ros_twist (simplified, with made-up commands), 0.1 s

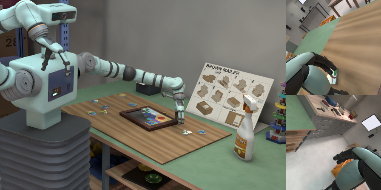R 364 -392 536, 0 0 -100, 100 0 0, 81, tips 13 -10 103, 18 89 104, 3 90 105. L 479 513 65, -1 0 -100, -64 76 0, 49, tips 12 -9 105, 18 -70 105, 4 -70 106. Base. Camera 1137 -1366 874, -40 86 -32, 90 44 5

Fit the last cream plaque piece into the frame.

right_twist: {linear: {x: 0.000, y: 0.000, z: 0.000}, angular: {x: 0.00, y: 0.00, z: 0.00}}
right_gripper: {position: 0.081}
right_thumb: {thumb_x: 0.000, thumb_y: 0.000, thumb_z: 0.000}
right_index: {index_x: 0.000, index_y: 0.000, index_z: 0.000}
right_middle: {middle_x: 0.000, middle_y: 0.000, middle_z: 0.000}
left_twist: {linear: {x: 0.065, y: -0.032, z: -0.011}, angular: {x: 0.07, y: -0.02, z: 0.74}}
left_gripper: {position: 0.049}
left_thumb: {thumb_x: 0.000, thumb_y: 0.000, thumb_z: 0.000}
left_index: {index_x: 0.000, index_y: 0.000, index_z: 0.000}
left_middle: {middle_x: 0.000, middle_y: 0.000, middle_z: 0.000}
cmd_vel: {linear: {x: 0.000, y: 0.000}, angular: {z: 0.00}}
